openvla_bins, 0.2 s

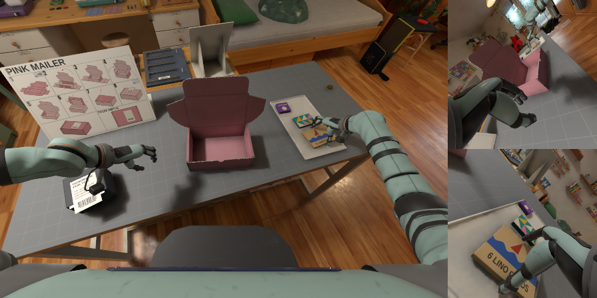R 404 -62 758, 0 52 85, -36 -80 48, 81, tips 12 -11 103, 18 87 105, 3 101 100. L -239 45 566, 13 44 89, -75 63 -20, 30, tips 13 -18 105, 18 -60 105, 4 -60 105. Base. Head 0 55. Camera 625, 0 -54 -84

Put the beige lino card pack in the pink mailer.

128 125 124 128 128 128 255 128 128 128 128 128 128 128 128 128 128 128 128 128 128 128 96 128 128 128 128 128 128 128 128 128 128 128 128 128 128
